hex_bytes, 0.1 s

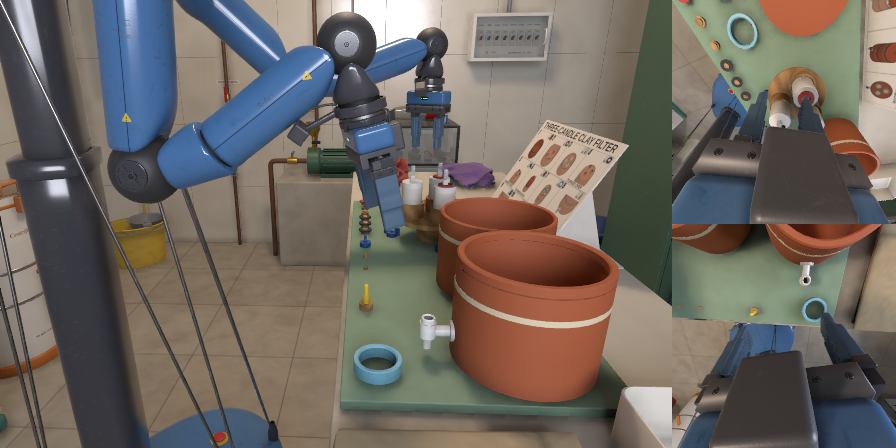R 64 197 624, 23 97 3, 18 -2 -98, 94. L 220 188 1129, 1 100 0, 83 0 -55, 44. Base. Camera 1223, 0 33 94, 100 1 0

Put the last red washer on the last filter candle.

80080080080080080000086A6FE829800800800879800800800
